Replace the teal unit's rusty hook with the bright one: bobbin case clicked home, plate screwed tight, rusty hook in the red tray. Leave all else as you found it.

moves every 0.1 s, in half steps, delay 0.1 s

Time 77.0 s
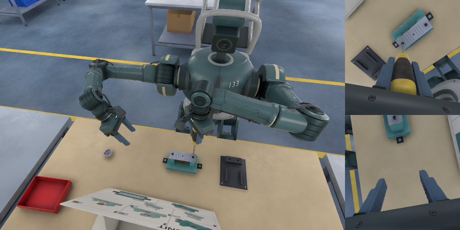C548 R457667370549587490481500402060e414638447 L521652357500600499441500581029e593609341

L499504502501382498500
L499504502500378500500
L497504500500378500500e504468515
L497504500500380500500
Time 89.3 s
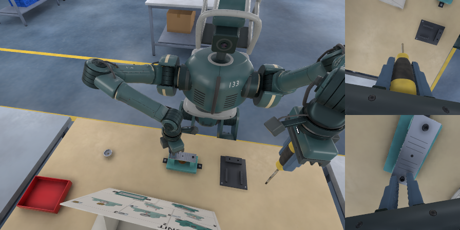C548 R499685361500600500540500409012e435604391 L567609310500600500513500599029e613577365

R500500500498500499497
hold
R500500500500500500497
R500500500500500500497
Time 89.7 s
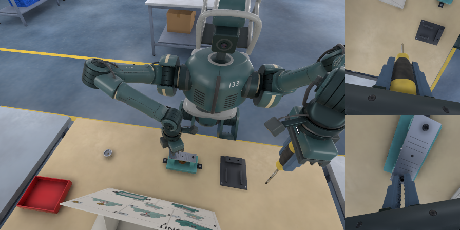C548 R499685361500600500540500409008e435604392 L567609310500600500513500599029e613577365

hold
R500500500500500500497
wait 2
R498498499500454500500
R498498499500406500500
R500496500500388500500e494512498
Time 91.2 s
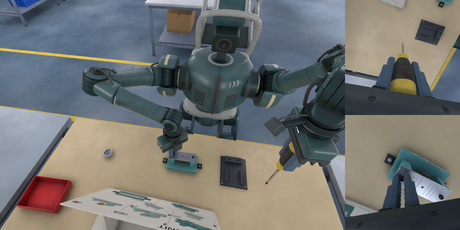C548 R499685361500600500574500567008e432612390 L567609310500600500513500599029e613577365

R497494500500386500500
R497494498499386502500e497506500
R497494498499386502500
R497494498499386502500
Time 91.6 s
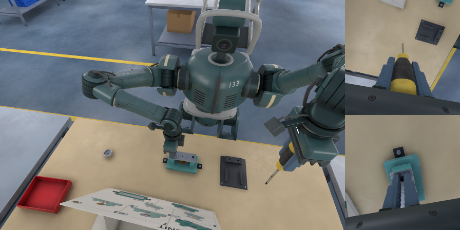C548 R499685362501600500499500600007e431614390 L567609310500600500513500599029e613577365

R497494498499386502500e498508499
R497494498499386502500
R497498498499386502500
R500502500502386501500e500506497
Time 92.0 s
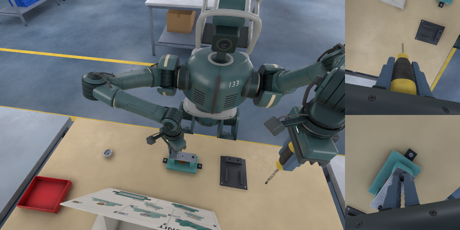C548 R499684361500600500425500566007e430617390 L567609310500600500513500599029e613577365

R500500500502386501500
R500498500500386500500
R500500500500384500500e494510501
R502500501500384500500
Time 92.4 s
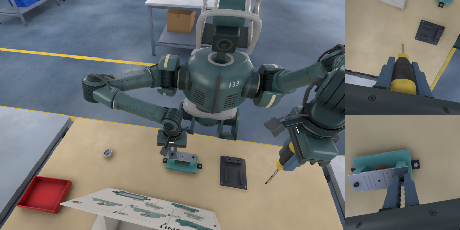C548 R499684361500600500401500489007e430619390 L567609310500600500513500599029e613577365

R502500501500394500500
R500500500500432500500
R498500499500474500500
hold
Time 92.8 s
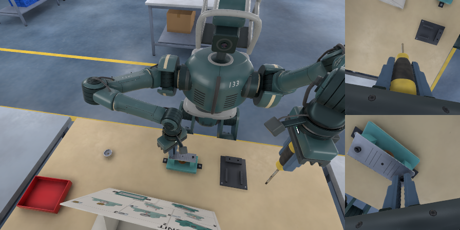C548 R499684361500600500424500435007e429621389 L567609310500600500513500599029e613577365

R500500500
R500498500
R500486500e503486502
R502472501
R509466501500508500500
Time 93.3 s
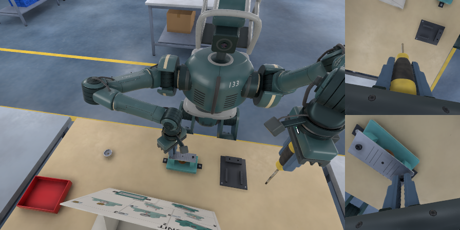C548 R499682361500600500426500433007e430618390 L567609310500600500513500599029e613577365

R517468500500520500500
R537484500500544500500
R557500500500566500500
R567512499500578500500e557474450
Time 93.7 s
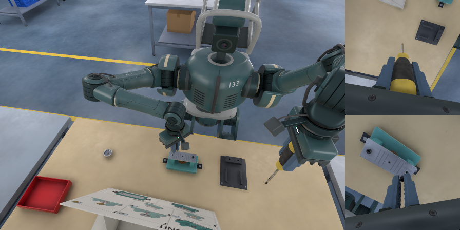C548 R505677361500600500412500452007e435615384 L567609310500600500513500599029e613577365

R569516501500580500500
R569516501500580500500
R570516502500582500500
R569516501498582499500e568484461
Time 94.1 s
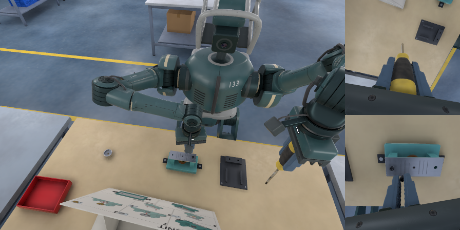C548 R520680361500600500400500509007e449610374 L567609310500600500513500599029e613577365

R569514501498582499500e571480467
R569514501498582499500e574482470
R569516501500582500500e574486473
R570516499498582499500
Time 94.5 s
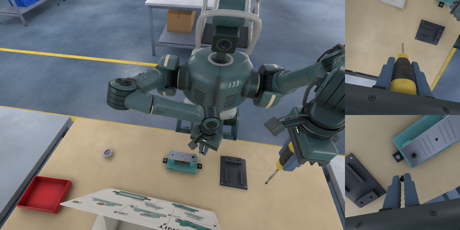C548 R533683362499600500418500558007e461607369 L567609310500600500513500599029e613577365

R572516500498582499500
R569514501498582499500
R569516501500582497500
R567516499498578499500
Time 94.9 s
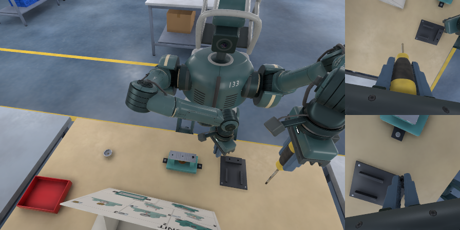C548 R550687362499600500473500596007e482605364 L567609310500600500513500599029e613577365

R562516500498570499500e570492499
R543520502498550499500
R523522499500528500500
R508514499501512498500
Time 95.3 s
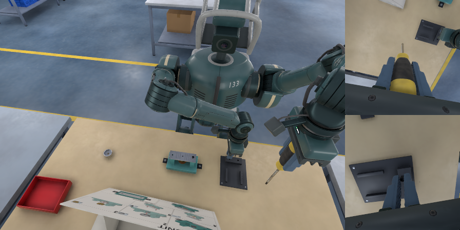C548 R561691362499600500516500599007e493605363 L567609310500600500513500599029e613577365

hold
hold
hold
R500502500
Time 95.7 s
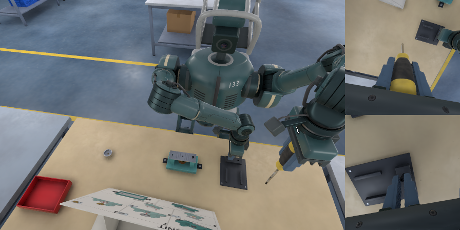C548 R562692362500600500519500598007e493605363 L567609310500600500513500599029e613577365

R500504503
R502508504
R502510504
R502510501
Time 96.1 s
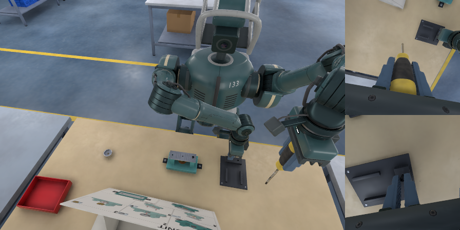C548 R562694363500600500519500598007e494606363 L567609310500600500513500599029e613577365

R502508501
R502508501
R500510500
R500510500
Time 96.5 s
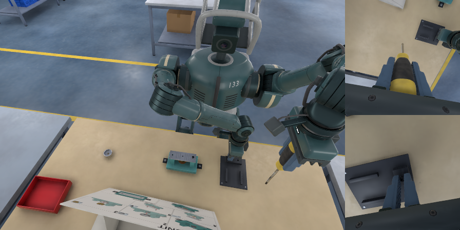C548 R562696363500600500519500598007e494607363 L567609310500600500513500599029e613577365

R500510500
R500510500
R500510500
R500500500
